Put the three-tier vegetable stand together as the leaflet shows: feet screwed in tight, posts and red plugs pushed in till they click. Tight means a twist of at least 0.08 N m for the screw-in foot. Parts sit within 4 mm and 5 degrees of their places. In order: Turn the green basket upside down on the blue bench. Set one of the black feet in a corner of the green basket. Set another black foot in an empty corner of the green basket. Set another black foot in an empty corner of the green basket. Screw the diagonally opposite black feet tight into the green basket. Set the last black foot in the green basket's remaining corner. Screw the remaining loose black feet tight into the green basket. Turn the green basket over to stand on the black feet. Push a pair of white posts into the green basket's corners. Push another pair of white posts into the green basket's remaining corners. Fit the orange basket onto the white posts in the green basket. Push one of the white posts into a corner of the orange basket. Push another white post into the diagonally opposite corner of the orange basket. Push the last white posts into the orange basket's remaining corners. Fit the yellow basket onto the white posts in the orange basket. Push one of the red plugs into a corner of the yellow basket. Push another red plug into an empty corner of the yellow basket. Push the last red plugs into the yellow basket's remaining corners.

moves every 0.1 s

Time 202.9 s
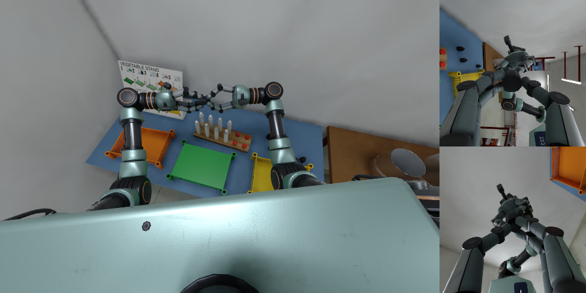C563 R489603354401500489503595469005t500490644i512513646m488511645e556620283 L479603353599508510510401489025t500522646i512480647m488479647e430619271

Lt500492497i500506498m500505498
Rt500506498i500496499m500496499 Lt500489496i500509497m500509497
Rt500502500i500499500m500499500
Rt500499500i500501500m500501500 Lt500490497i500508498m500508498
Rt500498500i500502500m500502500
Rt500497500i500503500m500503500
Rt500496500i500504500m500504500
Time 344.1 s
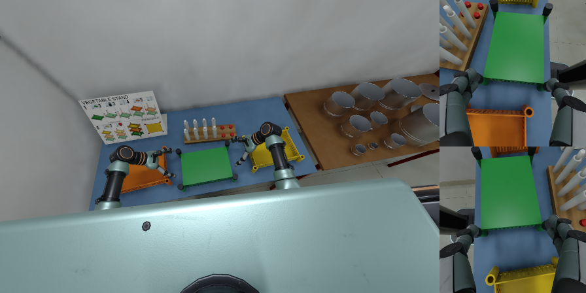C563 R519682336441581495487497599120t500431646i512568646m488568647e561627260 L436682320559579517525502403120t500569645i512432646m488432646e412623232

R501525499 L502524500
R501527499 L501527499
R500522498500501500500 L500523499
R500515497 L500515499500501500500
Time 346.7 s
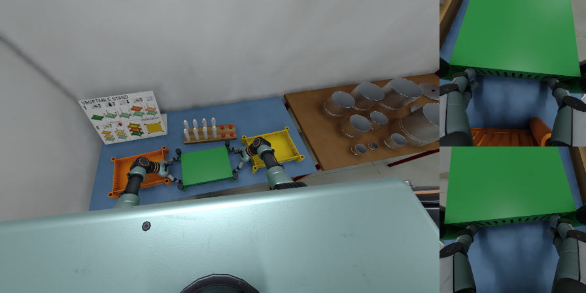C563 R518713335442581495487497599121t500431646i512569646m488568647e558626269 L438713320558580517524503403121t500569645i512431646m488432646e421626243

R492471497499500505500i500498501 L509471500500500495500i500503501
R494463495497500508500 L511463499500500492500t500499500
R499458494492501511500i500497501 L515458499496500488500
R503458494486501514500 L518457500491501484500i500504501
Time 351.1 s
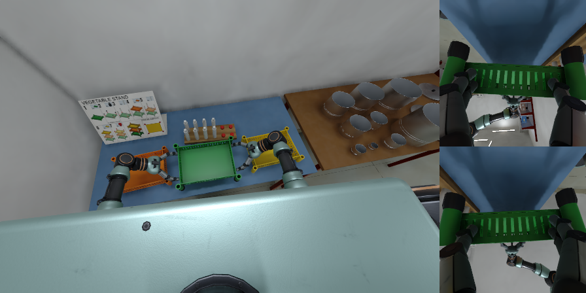C563 R521686331424564490521510403122t500430645i512568647m488570646e567626263 L440686317576563516488490599121t500570645i512432647m488431646e412623236

R474536507492498494500 L493537506490499504500t500496501
R481534502497499497500t500505501m500489503 L500534504496500502500
R487526498 L506525501499500501500
R490517496500500500500m500489503 L509517500t500495501
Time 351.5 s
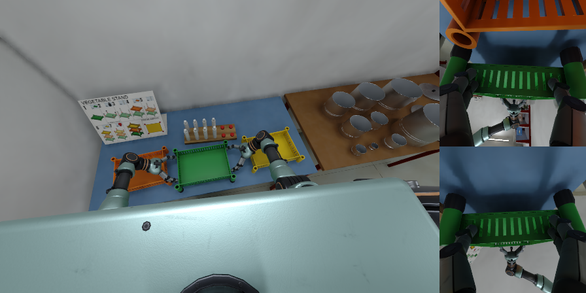C563 R515703334431570482524498403122t500430645i512568647m488569646e560624275 L435703318572569508486502599121t500570645i512432647m488431647e414623247

R491510496t500506502 L510510500m500508502
R491505497m500488503 L509506501
hold
R491500498t500507502 Lt500495502
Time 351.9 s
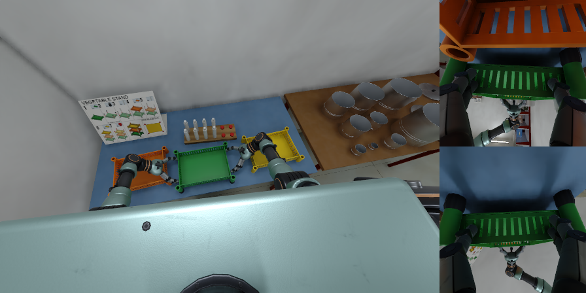C563 R514707334431570482524498403122t500430645i512568647m488569646e559623278 L434707319572569509486502599121t500569645i512432647m488431647e415623251

Lm500509502
Rm500487503
R492499497 Lm500509502
R495499498 L505499501
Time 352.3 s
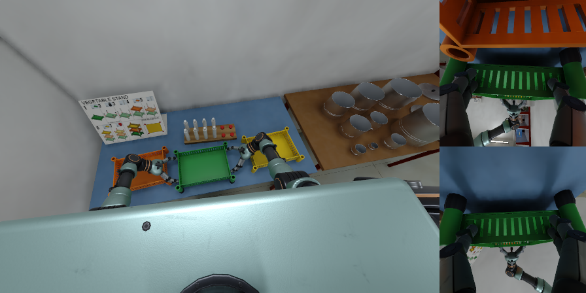C563 R514707334431570482524498403121t500430645i512568647m488569646e559623278 L434707319572569509486502599121t500569646i512432647m488431646e415623251

R499499499 L500498500m500510502
R502495499t500506502m500488503 L498494499
R504489499m500492502 L497487499
R503479499t500497499m500498501 L498476499t500502499m500502501
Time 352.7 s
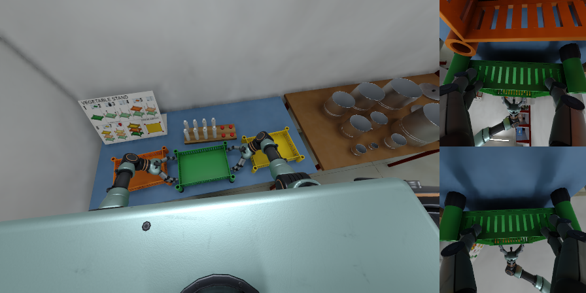C563 R516703334430569482524498403109t500436647i512568647m488557649e560623276 L433703319572569509486502599112t500565647i512432647m488440648e414623249

R502471501501499499500t500500498i500496500m500500498 L499468501500501502500t500500499i500504500m500503499
R503466507502498496500t500508499i500488500m500495498 L503465514501505506500t500491498i500512500m500508498
R504464516504496492500t500511499i500488500m500495498 L507467528502508511500t500489499i500512500
R504462525506493488500t500510500i500489500m500492499 L510467539503510515500t500490499i500512500m500509499
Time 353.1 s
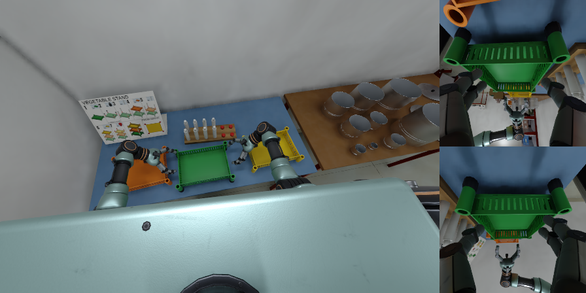C563 R517689340438576482528501404094t500444646i512557647m488552647e560624273 L435689328564577505495499600094t500557645i512443647m488448647e414623249

R504461531507492486500t500507500i500489500m500490499 L511468543503512516500t500493500i500512500m500512500
R504459532507492484500t500505500i500488500m500489500 L511466545503512517500t500495500i500512500m500512500
R504460530507492484500t500506500i500489500m500489500 L511468542503512517500t500494500i500512500m500512500
R503459530508491484500t500507500i500488500m500488500 L511467541503512517500t500493500i500512500m500512500
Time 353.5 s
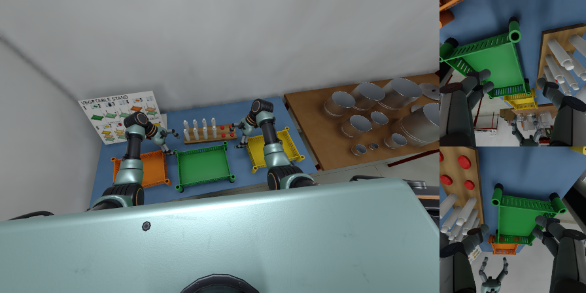C563 R519674352457589485539503408077t500450646i512545647m488542647e553621281 L438677344546589499512495599076t500551645i512455647m488460647e424621265

R503460529508491484500t500508500i500488500m500488500 L511467540503512518500t500492500i500512500m500512500
R504458531508491484500t500508500i500488500m500488500 L511466542503512518500t500491500i500512500m500511500
R504459531508492484500t500508500i500488500m500495500 L512467543503512518500t500491500i500511500m500505500
R504463529507492484500t500511500i500495500m500495500 L511470541503511517500t500488500i500505500m500504500
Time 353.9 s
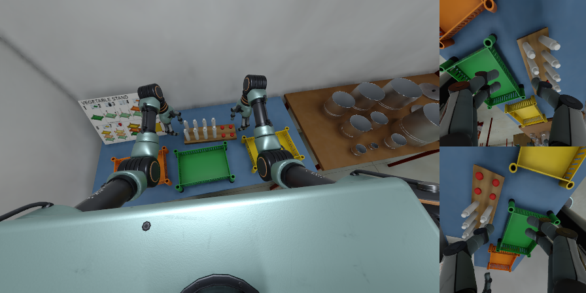C563 R521655367484598493552503415052t500461646i512530647m488529647e544613292 L443662365518598497533497595051t500539646i512471647m488472647e437611285

R503464526507492485500t500512500i500494500 L510471538503511516500t500488500i500505500
R502471520506494488500t500501500i500498500 L507476529503509513500t500499500i500501500
R502480513504496492500t500508498i500490498m500492498 L505483518503506509500t500493498i500509498m500508498
R501489506502498496500t500505500i500499500m500499500 L503490509502503505500t500496500i500501500m500501500
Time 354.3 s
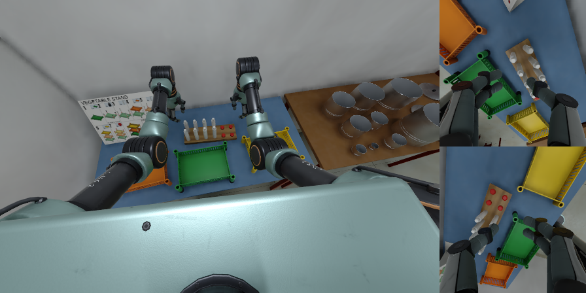C563 R522644376499600499559500419037t500470645i512524646m488523646e537606299 L445653377501600499544500590037t500531645i512476646m488477646e445599296

Rt500508499i500496499m500496499 Lt500492499i500504499m500504499
R500499499t500502501i500503501m500503501 Lt500486497i500509498m500508498
L500499498t500500501i500498501m500497501
Rt500499500
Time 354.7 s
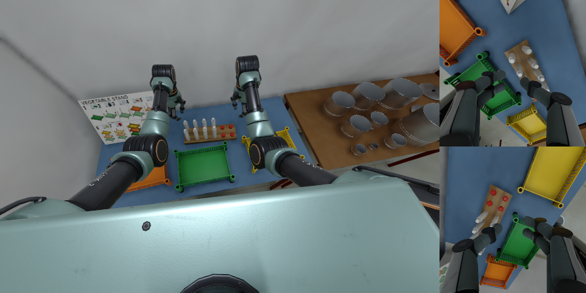C563 R522644376500600499559500419034t500473646i512525647m488524647e537605300 L445653377500600500544500590023t500521644i512480645m488481645e445598297

Ri500501500 Lt500506502
R500501498 L500501498i500497500
R500506498e500506501 L500506498m500499500e499504502
R500514498e500514502 L500514498e499513503
